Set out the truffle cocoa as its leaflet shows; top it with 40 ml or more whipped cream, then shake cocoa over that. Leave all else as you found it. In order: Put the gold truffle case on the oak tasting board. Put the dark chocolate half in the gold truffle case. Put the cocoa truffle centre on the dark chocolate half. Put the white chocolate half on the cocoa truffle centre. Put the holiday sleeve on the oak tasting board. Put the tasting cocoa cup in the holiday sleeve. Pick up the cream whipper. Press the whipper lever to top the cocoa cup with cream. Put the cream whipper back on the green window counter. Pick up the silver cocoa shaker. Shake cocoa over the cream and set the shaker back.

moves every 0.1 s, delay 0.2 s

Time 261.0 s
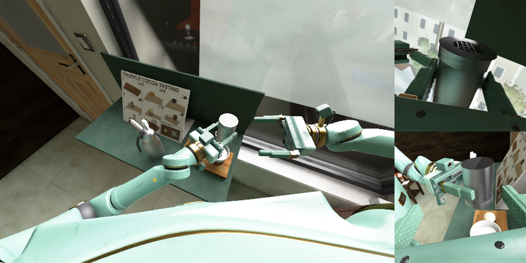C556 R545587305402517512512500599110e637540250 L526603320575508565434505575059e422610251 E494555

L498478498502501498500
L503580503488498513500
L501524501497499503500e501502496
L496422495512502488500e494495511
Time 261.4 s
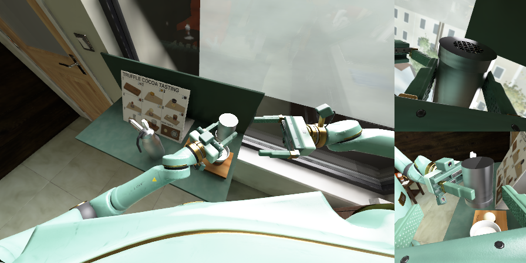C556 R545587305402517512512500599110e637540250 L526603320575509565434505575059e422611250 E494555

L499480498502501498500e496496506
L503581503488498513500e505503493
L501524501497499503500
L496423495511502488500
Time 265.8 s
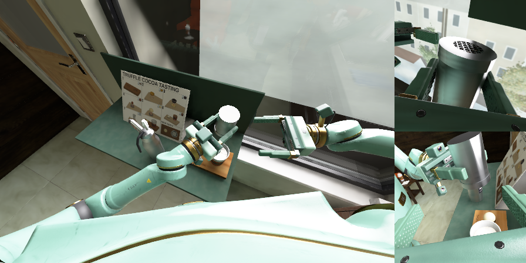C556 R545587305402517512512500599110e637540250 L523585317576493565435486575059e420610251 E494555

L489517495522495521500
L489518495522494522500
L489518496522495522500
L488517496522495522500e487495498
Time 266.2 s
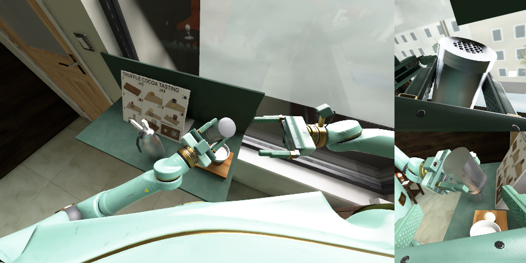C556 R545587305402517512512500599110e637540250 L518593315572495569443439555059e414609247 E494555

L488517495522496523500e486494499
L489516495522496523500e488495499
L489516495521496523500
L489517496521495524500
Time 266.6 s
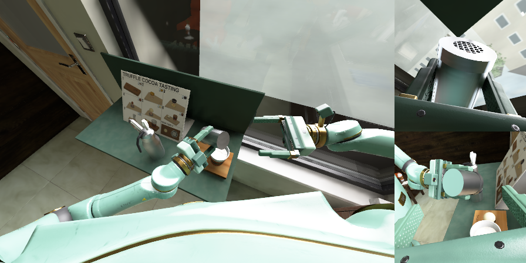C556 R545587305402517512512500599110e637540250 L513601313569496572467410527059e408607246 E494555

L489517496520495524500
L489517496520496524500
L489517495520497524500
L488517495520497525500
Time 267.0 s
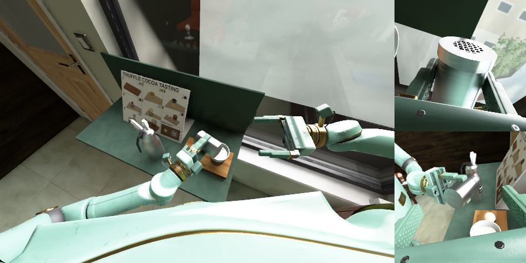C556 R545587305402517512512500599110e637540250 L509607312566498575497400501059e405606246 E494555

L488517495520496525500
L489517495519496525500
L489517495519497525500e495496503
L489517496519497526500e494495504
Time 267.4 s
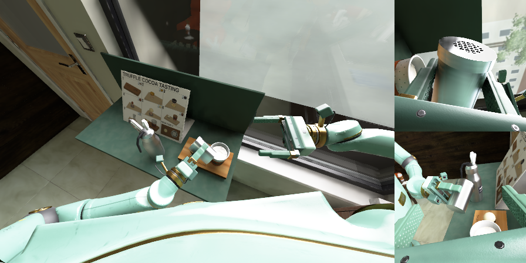C556 R545587305402517512512500599110e637540250 L503615309562500579538412470059e401604246 E494555

L489517496518497525500
L489517495517497526500
L489517495517498526500
L489516496518498526500
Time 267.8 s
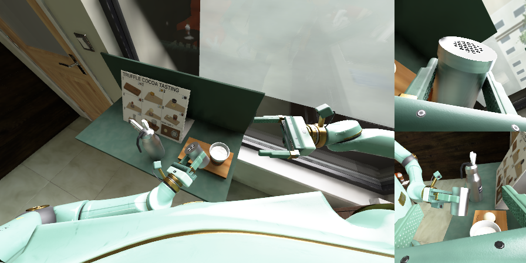C556 R545587305402517512512500599110e637540250 L499622308559502581565439454059e400602246 E494555

L488518495517498526500
L482527492515497524500
L477537489513498521500
L478540489508499513500e499501494
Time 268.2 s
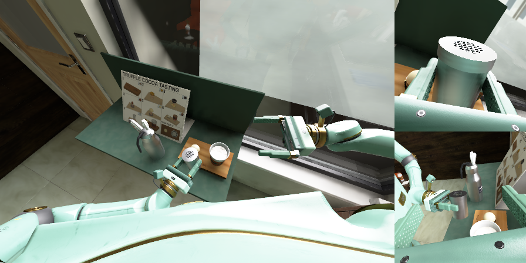C556 R545587305402517512512500599110e637540250 L494630306555503583582481446059e398602246 E494555

L482539491e503503497
L490533495
L496527498
L499516499
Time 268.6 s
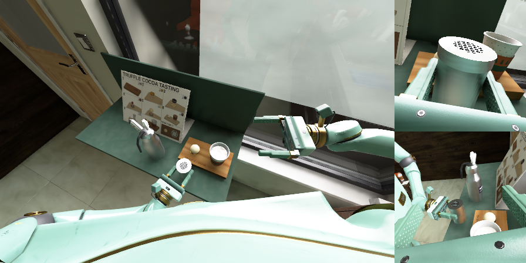C556 R545587305402517512512500599110e637540250 L485648302553504585585500447059e399603243 E494555

hold
hold
hold
hold
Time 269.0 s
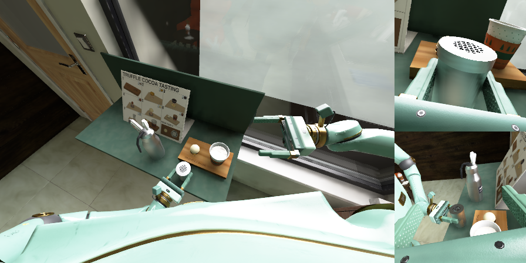C556 R545587305402517512512500599110e637540250 L485652301553504585585500447059e401604242 E494555

hold
hold
hold
hold
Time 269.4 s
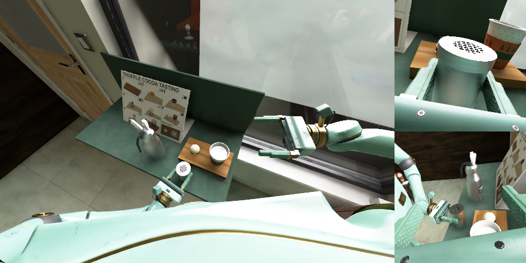C556 R545587305402517512512500599110e637540250 L485652301553504585585500447059e401604242 E494555

hold
hold
hold
hold
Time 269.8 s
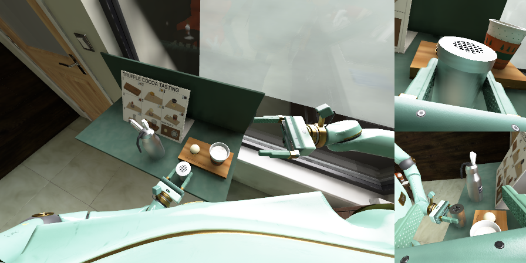C556 R545587305402517512512500599110e637540250 L485652301553504585585500447059e401604242 E494555

hold
hold
hold
hold
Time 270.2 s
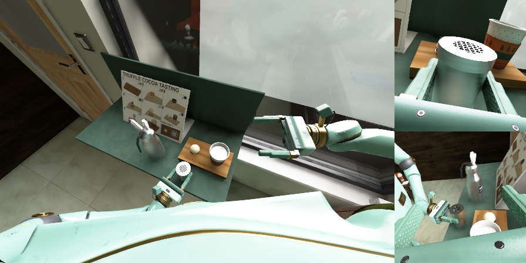C556 R545587305402517512512500599110e637540250 L485652301553504585585500447059e401604242 E494555

hold
hold
hold
hold
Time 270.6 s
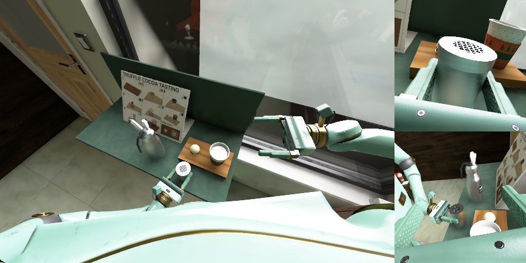C556 R545587305402517512512500599110e637540250 L485652301553504585585500447059e401604242 E494555

hold
hold
hold
hold
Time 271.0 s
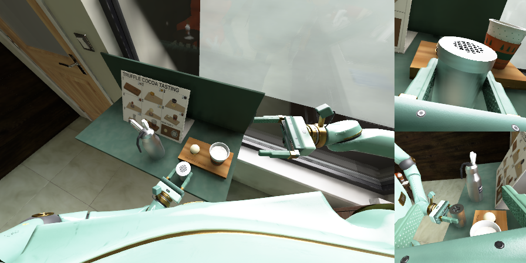C556 R545587305402517512512500599110e637540250 L485652301553504585585500447059e401604242 E494555

hold
hold
hold
hold
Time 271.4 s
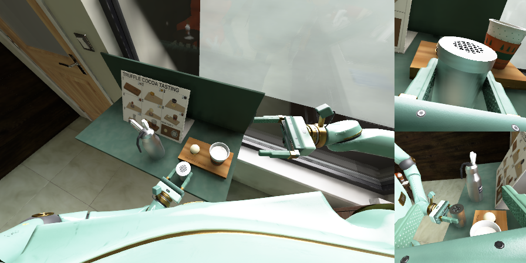C556 R545587305402517512512500599110e637540250 L485652301553504585585500447059e401604242 E494555

hold
hold
hold
hold
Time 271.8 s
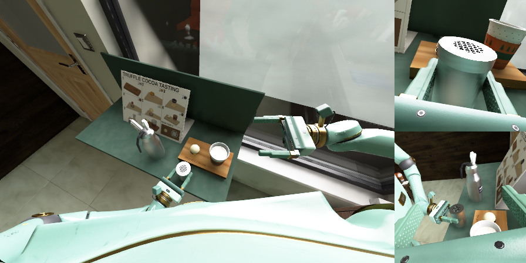C556 R545587305402517512512500599110e637540250 L485652301553504585585500447059e401604242 E494555

hold
hold
hold
hold
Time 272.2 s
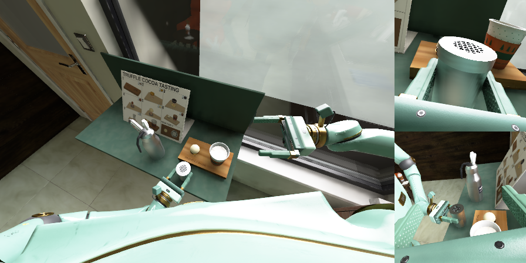C556 R545587305402517512512500599110e637540250 L485652301553504585585500447059e401604242 E494555

hold
hold
hold
hold
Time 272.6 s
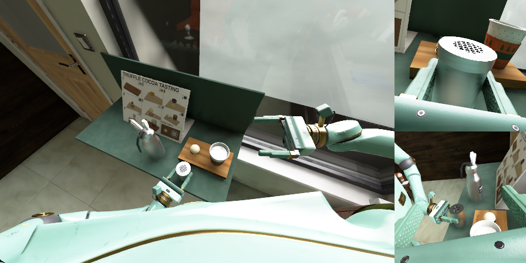C556 R545587305402517512512500599110e637540250 L485652301553504585585500447059e401604242 E494555

hold
hold
hold
hold
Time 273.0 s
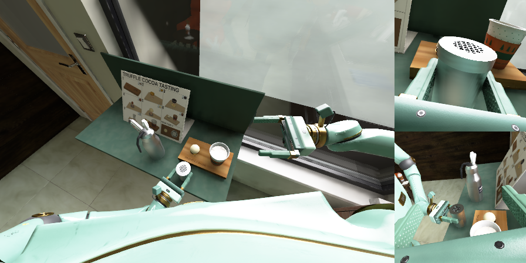C556 R545587305402517512512500599110e637540250 L485652301553504585585500447059e401604242 E494555

hold
hold
hold
hold
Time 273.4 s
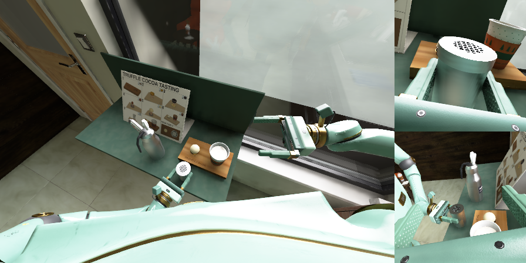C556 R545587305402517512512500599110e637540250 L485652301553504585585500447059e401604242 E494555

hold
hold
hold
hold
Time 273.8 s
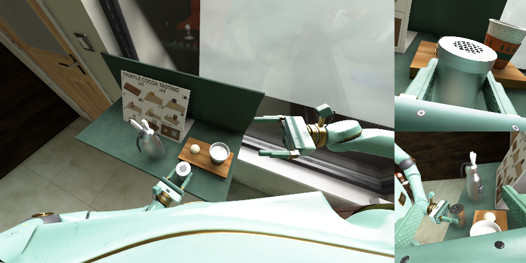C556 R545587305402517512512500599110e637540250 L485652301553504585585500447059e401604242 E494555

hold
hold
hold
hold
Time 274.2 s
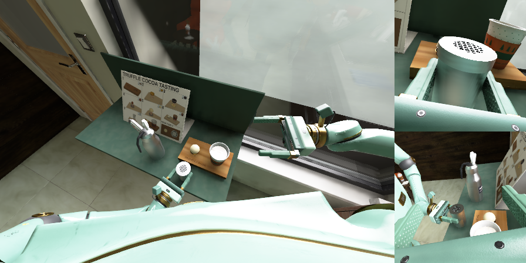C556 R545587305402517512512500599110e637540250 L485652301553504585585500447059e401604242 E494555

hold
hold
hold
hold
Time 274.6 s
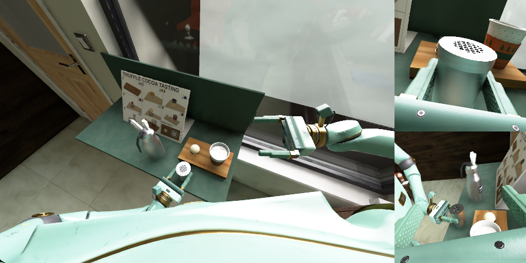C556 R545587305402517512512500599110e637540250 L485652301553504585585500447059e401604242 E494555

hold
hold
hold
hold
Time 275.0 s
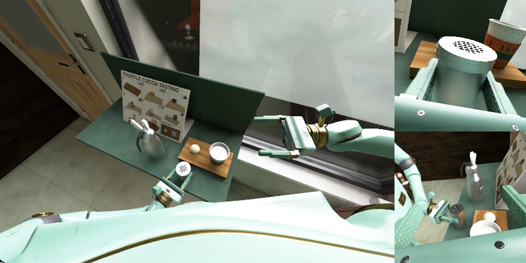C556 R545587305402517512512500599110e637540250 L485652301553504585585500447059e401604242 E494555

hold
hold
hold
hold
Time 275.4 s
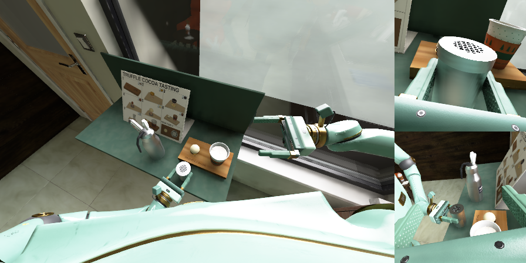C556 R545587305402517512512500599110e637540250 L485652301553504585585500447059e401604242 E494555

hold
hold
hold
hold
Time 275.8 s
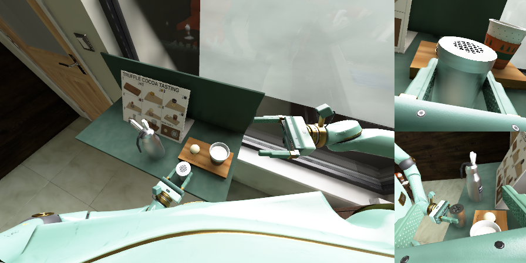C556 R545587305402517512512500599110e637540250 L485652301553504585585500447059e401604242 E494555

hold
hold
hold
hold
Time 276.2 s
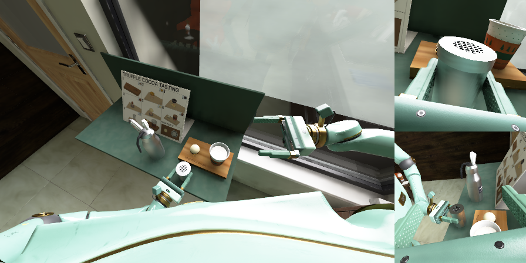C556 R545587305402517512512500599110e637540250 L485652301553504585585500447059e401604242 E494555

hold
hold
hold
hold
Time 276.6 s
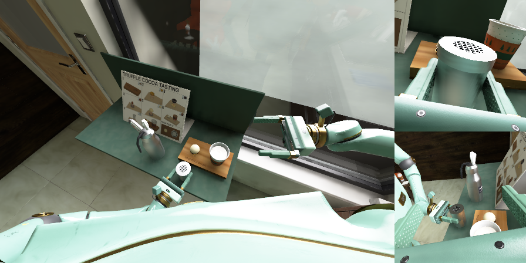C556 R545587305402517512512500599110e637540250 L485652301553504585585500447059e401604242 E494555

hold
hold
hold
hold
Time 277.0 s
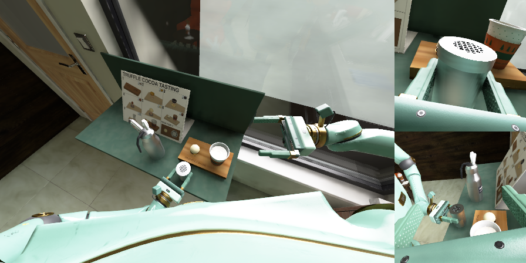C556 R545587305402517512512500599110e637540250 L485652301553504585585500447059e401604242 E494555

hold
hold
hold
hold
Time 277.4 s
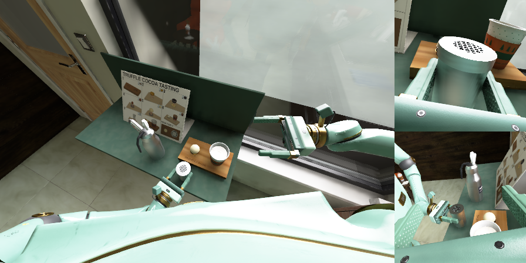C556 R545587305402517512512500599110e637540250 L485652301553504585585500447059e401604242 E494555

R502506500499500494500
R503513500499500489500
R504515500499500488500
R504513500499501490500
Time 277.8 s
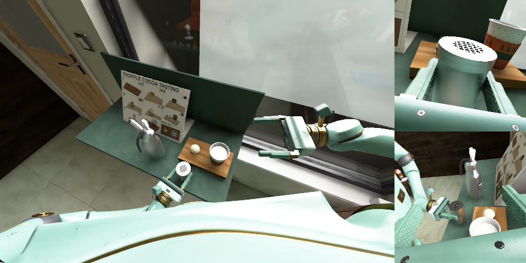C556 R546590305404524511512500599110e637540249 L485652301553504585585500447059e401604242 E494555

R503508500499501493500
hold
hold
hold
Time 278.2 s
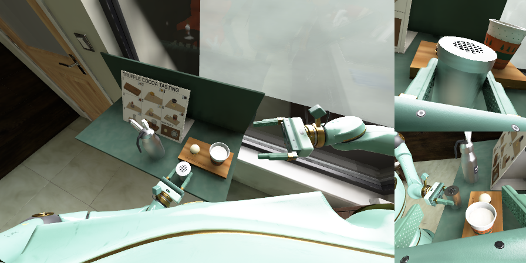C556 R547594305407534512512500599110e637539249 L485652301553504585585500447059e401604242 E494555

hold
hold
hold
hold
